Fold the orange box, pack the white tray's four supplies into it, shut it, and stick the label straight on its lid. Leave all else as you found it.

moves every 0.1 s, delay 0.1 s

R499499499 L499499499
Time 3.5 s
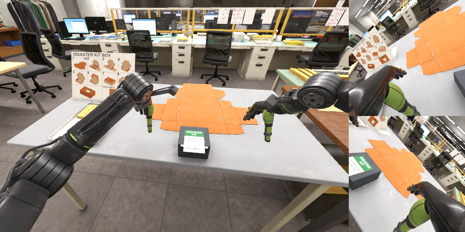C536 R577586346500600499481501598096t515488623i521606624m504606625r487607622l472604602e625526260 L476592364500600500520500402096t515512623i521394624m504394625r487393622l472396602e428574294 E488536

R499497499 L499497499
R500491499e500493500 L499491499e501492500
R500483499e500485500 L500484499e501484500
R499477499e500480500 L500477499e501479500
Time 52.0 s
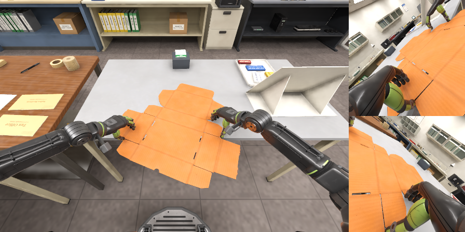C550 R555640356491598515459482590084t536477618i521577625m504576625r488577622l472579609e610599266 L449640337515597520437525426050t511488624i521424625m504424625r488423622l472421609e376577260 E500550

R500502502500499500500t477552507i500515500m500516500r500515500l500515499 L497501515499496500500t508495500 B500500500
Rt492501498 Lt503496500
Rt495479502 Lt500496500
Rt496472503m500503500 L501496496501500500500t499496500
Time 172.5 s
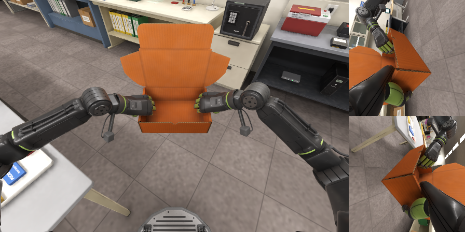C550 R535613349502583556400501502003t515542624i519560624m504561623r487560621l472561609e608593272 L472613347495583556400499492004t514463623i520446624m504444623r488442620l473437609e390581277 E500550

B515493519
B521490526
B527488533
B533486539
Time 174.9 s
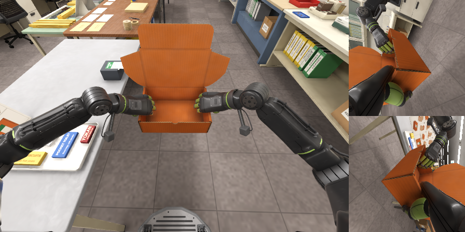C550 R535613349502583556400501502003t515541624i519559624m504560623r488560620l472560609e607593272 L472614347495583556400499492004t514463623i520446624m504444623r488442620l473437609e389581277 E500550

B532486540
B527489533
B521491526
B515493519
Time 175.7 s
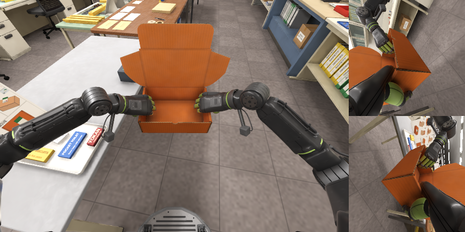C550 R535613349502583556400501502003t515541624i519559624m504560623r488560620l472560609e608593273 L472613347495583556400499492004t514463623i520446624m504444623r488442620l473437609e390581278 E500550

B513488521
B519483529
B525479538
B530475546
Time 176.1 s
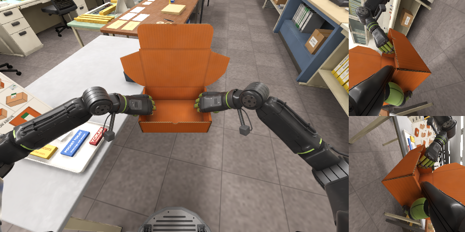C550 R536613350502583556400501502003t514541624i517559624m504560623r488560621l472560609e608593274 L472614348495583556400499492004t514463623i520446624m504444623r488442620l473437609e390581279 E500550

B534471553
Lt505466483i500524487r501503500 B538468559
B542465565
B546462570
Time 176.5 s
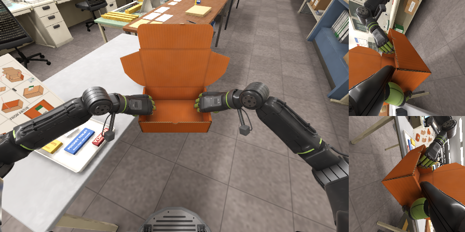C550 R535613350502583556400501502003t514541624i517559624m504560623r488560621l472560609e608593274 L472613348495583556400499492004t514463624i520446624m504444623r488443621l473437609e390581279 E500550

B549460574
Rt504533482i503479490m500494497l499500500 B552459578
B553458580
B554457581
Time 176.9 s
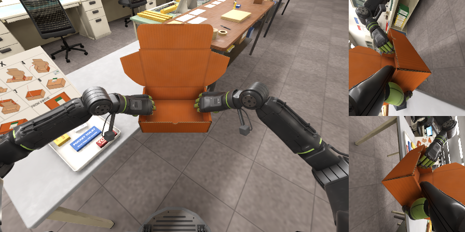C550 R535613350502583556400501502003t513541624i516559624m504560623r488560621l471561609e607593274 L472614348495583556400499492004t514463624i520446624m504444623r488443621l473437609e390581279 E500550

B554456582
R500498499501501500500 B554457582
B553458580
B551459577
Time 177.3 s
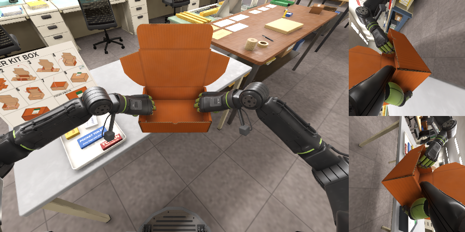C550 R535613350502583556400501503003t513541624i516559624m503560623r488560621l471561609e607593273 L472614347495583556400499492004t514463624i520446624m504444623r488443621l473437609e389581278 E500550

B549460574
Lt505466482m500508497r500504499 B546462570
B543465565
Rt506533482i503478490r500495498 B539468559
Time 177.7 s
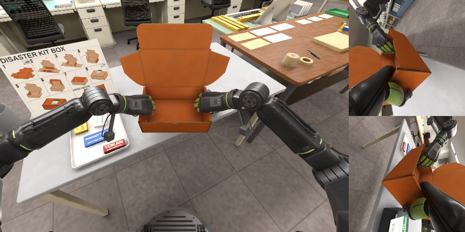C550 R535613349502583556400501503003t513541624i516559624m503560623r488560621l471561609e606593268 L472614347495583556400499492004t514463624i520446624m504444624r488443621l473437609e389581278 E500550

B534471553
Ri501480491 B529475546
Rt502533482i497483493l501500500 Lr501505498 B524479538
B519484529
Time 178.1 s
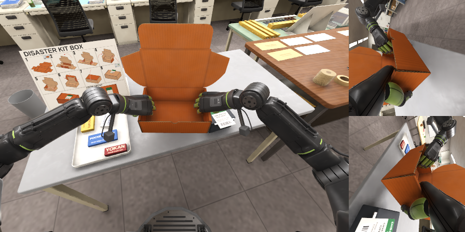C550 R535613349502583556400501503003t517541624i524559624m504560623r488560621l471561609e607593272 L472614347495583556400499492004t514463624i520446624m504444624r488443622l473437609e389581277 E500550

B513488521
B508493513
hold
Rt501533482i497482492l501499500
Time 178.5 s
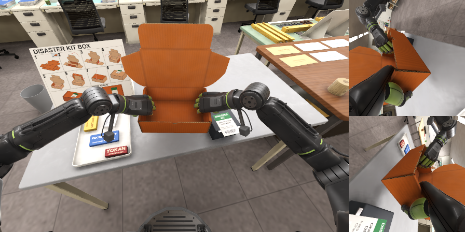C550 R535613349502583556400501503003t517541624i523559625m504560623r488560621l472561609e607593272 L472614347495583556400499492004t514463624i520446624m504444624r489443622l473437609e389581277 E500550

hold
hold
Ri498480491l500499500
hold
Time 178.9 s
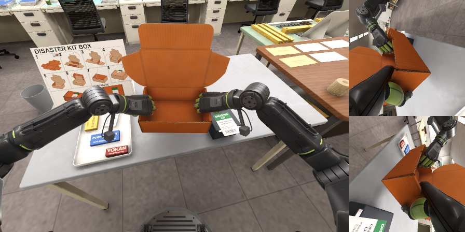C550 R535613350503583556400501503003t516541624i521560624m504560623r488560621l473561609e608593273 L472614347495583556400499492004t514463624i520446624m504444624r489443622l473437609e390581278 E500550

hold
Ri501479490
hold
Ri497481492l499500500
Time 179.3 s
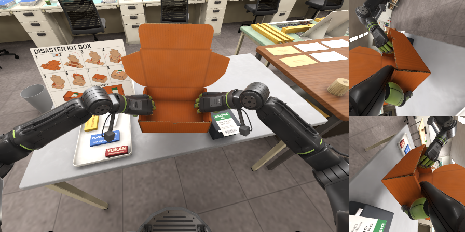C550 R535613350502582556400501503003t521540624i529558624m504559622r488559620l473560609e608593273 L472614347495583556400499493004t514463624i520446624m504444624r489442622l473437609e390581278 E500550

R498503498t496534480i491486494m501496498l500501500 L496501498
R490511494500498500500t497534481i493484493 L489509492500498500500
R483517491500497500500t499532482i497480491m501494498l501500500 L483518487500497500500
R483518491500497500500 L483519486500497499500
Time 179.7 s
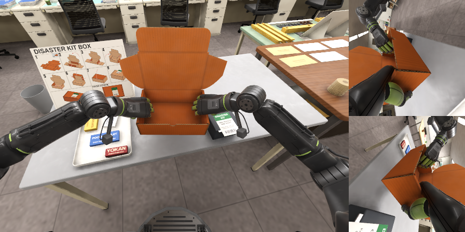C550 R531617348501583556400501501003t517542624i523560624m504561623r487560620l472561609e606596273 L468618344494583556400499490004t514463624i520446624m504444624r489443622l473437609e387581274 E500550

R487517493500497500500 L486517490
R494515496 L493515495
R499514498 L498514498
R501513499500500500500 L501513499
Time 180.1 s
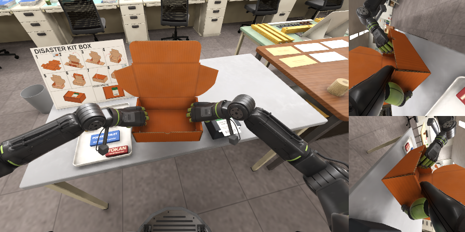C550 R528624346500583556400501499003t517542624i523560624m504561623r487560620l473561609e604599272 L465625342494583556401500489004t514463624i520446624m504444624r489443622l473437609e385582269 E500550

R501513499 L500512500
R501512499 L500512500
R501512499 L500512499
R501512499 L500512499
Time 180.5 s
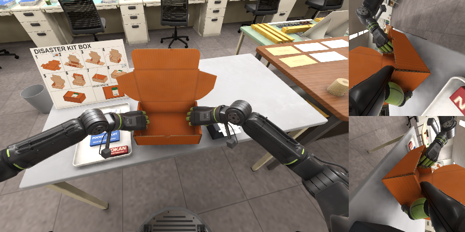C550 R528630347500583556400501499003t517542624i523560624m504561623r487560620l473561609e603601270 L465631342494583556401500489004t514463624i520446624m504444624r489443622l473437609e385585268 E500550

R501513499 L500512500
R501513499 L500512500
R501512499 L500512500
R501512499i497479490l500499500 L500512499
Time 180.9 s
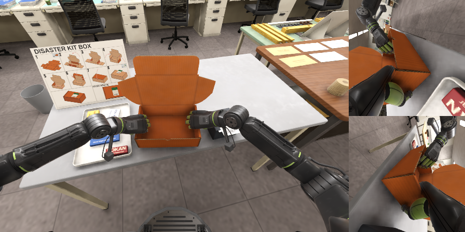C550 R528636347500583556400501499003t517542624i523560624m504561623r487560620l473561609e603602268 L465637342494583556401500489004t514463624i520446624m504444624r489442622l473437609e386587268 E500550

R500511499 L500510499
R501507498 L500505500t506467483r500506497
Rt496535480i491483492m500496498
hold
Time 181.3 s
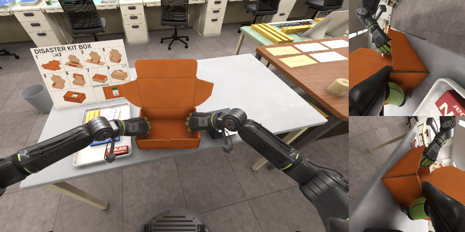C550 R528638347500583556400500499003t520540624i528557624m505559622r488559620l473560609e602603268 L465640342494584554401499489004t515463624i520446624m504444624r488443621l473437609e387588268 E500550

Ri492482491l500501500
Rt498523489i495486494m500497499r501497499 Lt503477491i500516493m501505498r500504499
R501502499501499500500t500505498i500497499m500499500r500499500l500499500 Lt501494499i500504499m500501500r500501500
R501501499t501498500i501501500m500501500r500501500l500501500 L499499500t500501500i499498500m500499500r500498500l500498500
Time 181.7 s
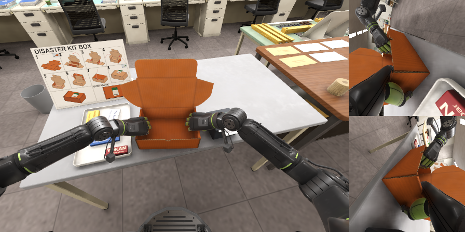C550 R528638347501584554400501499005t518540624i525559624m504560623r488559620l473561609e602603269 L465639342494583555401499489005t515464624i521446624m504444624r488442622l473437609e387588268 E500550

Rt501496500i503503500m500503500r500503500l500504500 L499499500t499503500i499496500m499496500r500496500l500496500
R501493499t500491500i502506500m500507500r500506500l500508500 L499491500t500507500i499494500m500493500r500495499l500493500
R501473499t497479500i500518501m500516502r500515501l499513500 L500469500t500519499i500479500m500482500r500483500l499482501
R501452499501500501500t497484500i496517501m500512502r500511501l500511500 L499449499500498500500t500528500i500466499m500471501r500477501l498476500
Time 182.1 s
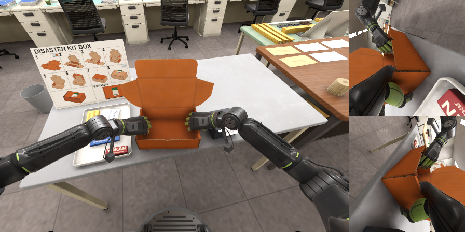C550 R528634347500583555400501499025t518529624i528568625m504569623r488567621l472569609e603601269 L464634342493583555401499489024t515473624i520435625m504434625r488434621l473426610e386586268 E500550

R503444498500501502500t497491500i496507501m500505502r500507501l500508500 L496443498498493499500t500524500i501472500r500480501l500481498
R508448496497505504500i496499500m500500501 L490451497496487497500i501487500m500486500r500485500l501493499
R518459493492512508500i497497500 L484468497493479496500r499491499l501498499
R527472490487518512500 L479484497491472495500
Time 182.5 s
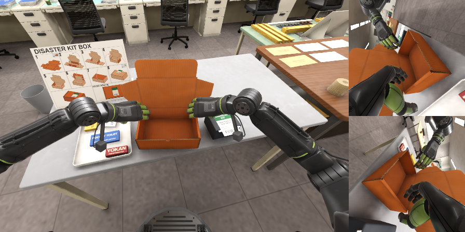C550 R530614345499585552400497504040t516519624i523575625m504574625r488574622l472577609e606596273 L461615341488586550403501475072t515496624i521409625m503410625r488412622l473409609e383580269 E500550

R532484488485521515500 L477493497491470494500
R534491488485521515500 L477498496491469493500
R534495488485521515500 L477500496491469493500
R534495488485522515500 L475500497492469493500
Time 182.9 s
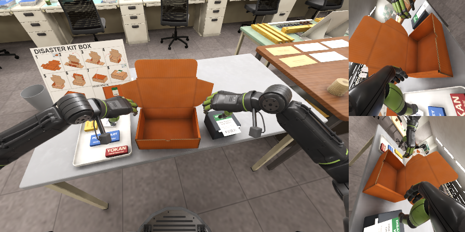C550 R546608339492595531412479541040t516519624i521574625m504574625r488574622l472577609e617592261 L449613339478594526429503430074t515497624i521409625m504409625r487409621l473407608e382579267 E500550

R533495488485522514500e517493471 L475500497494470492500
R529496490487519512500e514493475 L475501496495470491500
R516498494493511507500 L474502496496469490500
L474503496497469490500
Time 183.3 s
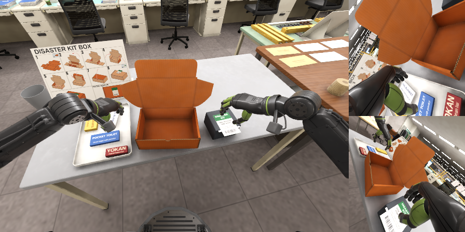C550 R557607335481597518430474567040t516519624i521574625m504574625r488574622l472577609e623589251 L438614338483598509468503405074t515497624i521409625m504409625r487409621l473407608e380579263 E500550

L473504496497470489500e494496489
L474507496498471489500e494495489
R500499499 L476515495498473491500
L482519495499478493500
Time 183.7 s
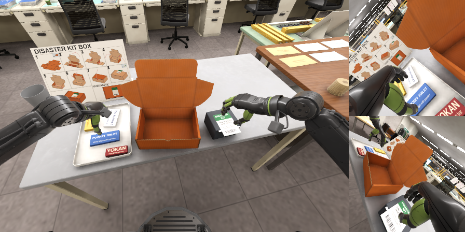C550 R557607335481597518430474567040t516519624i521574625m504574625r488574622l472577609e623589251 L428618336497600500512501401074t515497624i521409625m504409625r487409621l473407608e377578258 E500550

L490511497500488496500
L497502499500496499500
hold
hold
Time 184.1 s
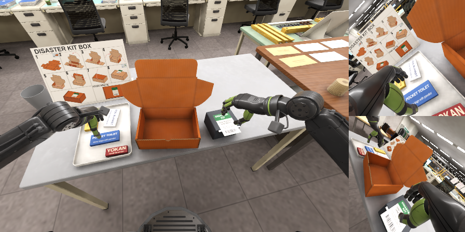C550 R557607335481597518430474567040t516519624i521574625m504574625r488574622l472577609e623589251 L425622335500600500523500403074t515497624i521409625m504409625r487409621l473407608e377579256 E500550

hold
hold
R500498498 L501498498
R500498497 L501498497
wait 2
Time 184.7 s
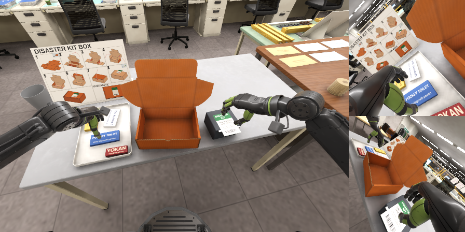C550 R557607334481597518430474567040t516519624i521574625m504574625r488574622l472577609e623588251 L425621335500600500523500403074t515497624i521409625m504409625r487409621l473407608e377579256 E500550

hold
L500515499
L501531498500501500500
L501534498
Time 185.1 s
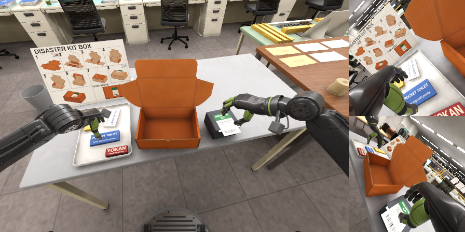C550 R557607334481597518430474567040t516519624i521574625m504574625r488574622l472577609e623588251 L425628335500600500522500402074t515497624i521409625m504409625r487409621l473407608e377581255 E500550

L500529499
L501522499
L501516499
L500508499
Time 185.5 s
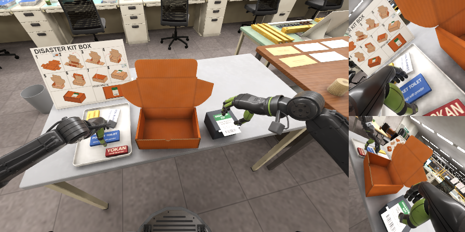C550 R557607334482597518430474567040t516519624i521574625m504574625r488574622l472577609e623588251 L426638335500600500522500402074t515497624i521409625m504409625r487409621l473407608e379585254 E500550

hold
hold
Lt500493500i500507500m500506500r500506500l500508502
L500499499t500487500i500513500m500512500r500512500l500516502
Lt500487500i500513500m500512500r500512500l500515501
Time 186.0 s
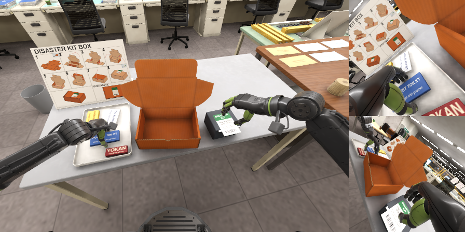C550 R557607334481597518430474567040t516519624i521574625m504574625r488574622l472577609e623588251 L425639335500600500522500402060t515491624i521416625m504415625r487415621l473416610e379585254 E500550

Lt500489500i500512500m500512500r500512500l500510500
Lt500495500i500503500m500501500r500505500l500500499
Lt502477496i500509499m501503499r500502500
Lt503460490i500517497m501506498r501504499
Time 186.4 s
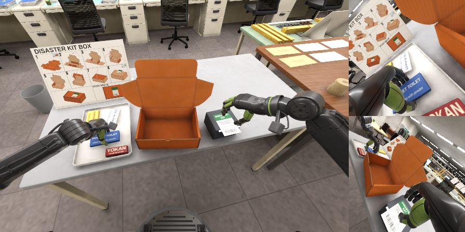C550 R557607334481597518430474567040t516519624i521574625m504574625r488574622l472577609e623588251 L425639335500600500522500402052t515488625i521421625m504421625r487422622l473423609e379585254 E500550

Lt503457487i499521495m501509497r501505499
L500497499t503457486i499525494m500514497l500502500
L500487499i499526494l500504500
L500473499t502458486
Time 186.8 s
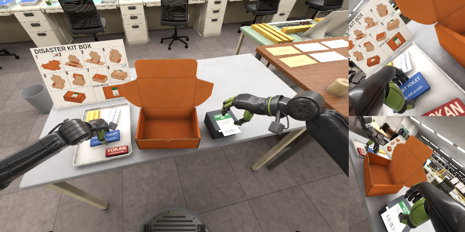C550 R557607334481597518430474567040t516519624i521574625m504574625r488574622l472577609e623588251 L426637334500600500522500402050t516485624i521420625m504421625r487421622l473424609e379585254 E500550

L500456499500501500500
L504446499500503500500
L519451501500512500500
L536465503500523500500e505496520
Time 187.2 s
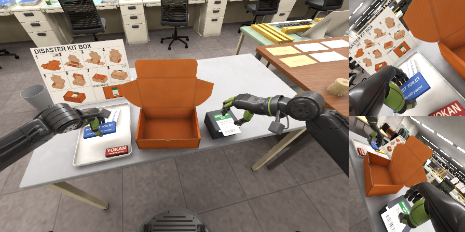C550 R557607334482597518430474567040t516519624i521574625m504574625r488574622l472577609e623588251 L429618335500600500514500401050t516485624i520420625m503421625r487421622l473426609e377579258 E500550

L548481505500530500500
L553492505500533500500
L554497505500534500500
L554497505501534499500
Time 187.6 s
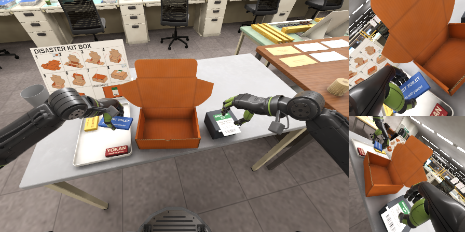C550 R557606334482597518430474567040t516519624i521574625m504574625r488574622l472577609e623588251 L451613337500600499467499406050t516485624i520420625m503421625r487421622l473426609e384582269 E500550

L554497505501534499500t500458486
L554498505500534500500
L554500505500534500500
L554501505501534499500
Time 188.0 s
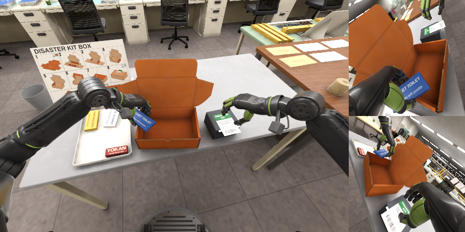C550 R557606334482597518430474567040t516519624i521574625m504574625r488574622l472577609e623588251 L472612339500600499429499430050t515485624i520421625m503421626r487421622l473426609e393585279 E500550

L553501505501534499500
L553501504501534500500
L553501504501534500500
L550500504500532500500
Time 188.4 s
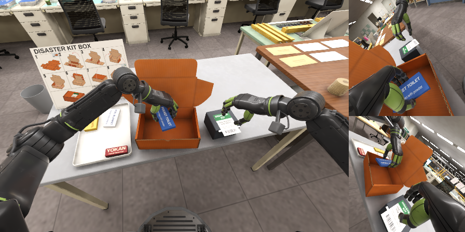C550 R557606334482597518430474567040t516519624i521574625m504574625r488574622l472577609e623588251 L495614341500600500403500474050t515485624i520421625m503421626r487421622l473426609e411586294 E500550

L530499502500520499500
L509499500501507499500
R498498498500500500500
Lt501459487i500525495
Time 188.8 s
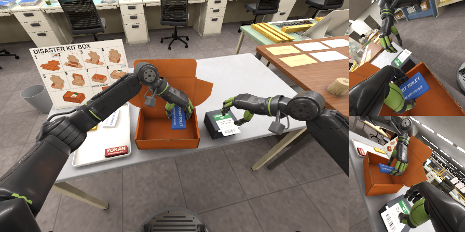C550 R556606334481597518430474567040t516519624i521574625m504574625r488574622l472577609e623588250 L506614342500600500400500499050t515485624i520421625m503420626r487421622l473426609e425584301 E500550

hold
hold
hold
L498499500
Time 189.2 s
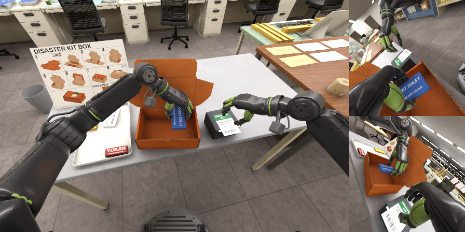C550 R557606334481597518430474567040t516519624i521574625m504574625r488574622l472577609e623588250 L506614342500600500400500499050t515485624i521421626m504420626r487421622l473426609e425584301 E500550

L498499500
hold
hold
L499520499
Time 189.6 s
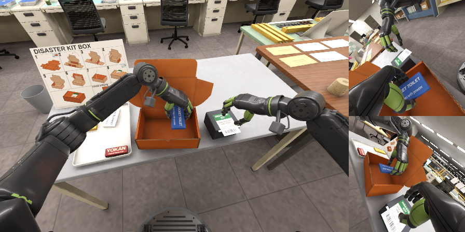C550 R557606334481597518430474567040t516519624i521574625m504574625r488574622l472577609e623588250 L506614343500600500400500498050t515485624i521421626m504420626r487421622l473426609e425584301 E500550

L499541499
L499549499
L499544500
L500532499
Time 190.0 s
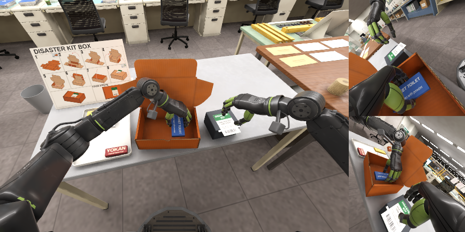C550 R557606334481597518430474567040t516519624i521574625m504574625r488574622l472577609e623588250 L506631343500600500400500498050t515485624i521421626m504420626r487421622l473426609e426590297 E500550

L500519499
L499508499
hold
hold
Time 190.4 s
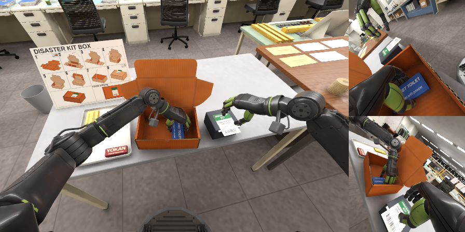C550 R557606334481597518430474567040t516519624i521574625m504574625r488574622l472577609e623588251 L506639343500600500400500499050t515485624i521421626m504420626r487421622l473426609e427594295 E500550

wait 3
L500498499
hold
L499498498
hold
L499499499
Lt501469493i500518497m501510498r500504500
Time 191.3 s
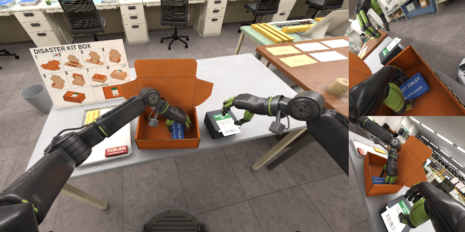C550 R557606334481597518430474567040t516519624i521574625m504574625r488574622l472577609e623588251 L506639342500600500400500498050t515485624i521421626m504420626r487421622l473426609e427594295 E500550

Lt500489499i500506500m500504500r500501500
L499497499t500501500i500499500m500499500r500499500l500499500
Lt500503500i500497500m500497500r500497500l500496500
L499493499t500504500i500495500m500495500r500495500l500494500
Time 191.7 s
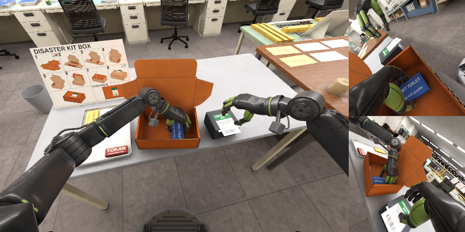C550 R557606334481597518430474567040t516519624i521574625m504574625r488574622l472577609e623588251 L506638342500600500400500498054t515488625i521419626m504419626r487420622l473425609e427594295 E500550

L499472499t500516499i500483499m500484499r500485500l500482499
L497451499t500514499i500487499m500488499r500489500l500485499e493478511
L490444499t500508499i500495499m500494499
L480449498t501500500l500497499
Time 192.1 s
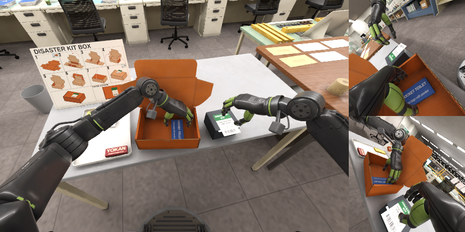C550 R557607334481597518430474567040t516519624i521574625m504574625r488574622l472577609e623588250 L504622342500600500400500498082t515502624i521405625m504406625r487406622l473407608e424587298 E500550

L464467498501500500500t500498500
L448486498502500500500
L440497498502500500500
L439499498502501500500
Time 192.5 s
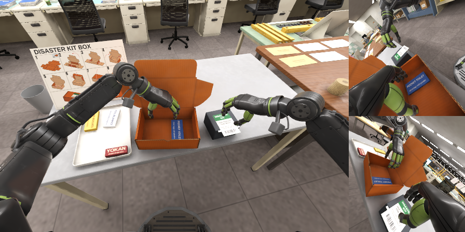C550 R557607334481597518430474567040t516519624i521574625m504574625r488574622l472577609e623588250 L484613342500600503400500498079t515500624i521407625m504406625r487406622l473405607e409584293 E500550

L440500498502501500500
L441500498502500500500
L441500497502500500500
L441500499
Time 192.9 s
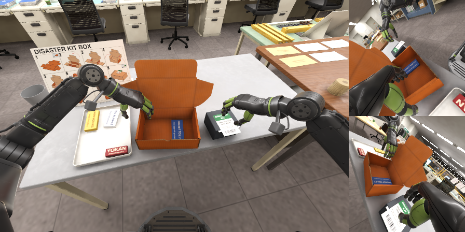C550 R557607334481597518430474567040t516519624i521574625m504574625r488574622l472577609e623588250 L459613342501600507400501499079t515500624i521407625m504406625r487406622l473405607e394582282 E500550

L442501505502500501500
L445502513503500501500e486490489
L452503527504501500500e497490503
L460507538505501500500e509495515
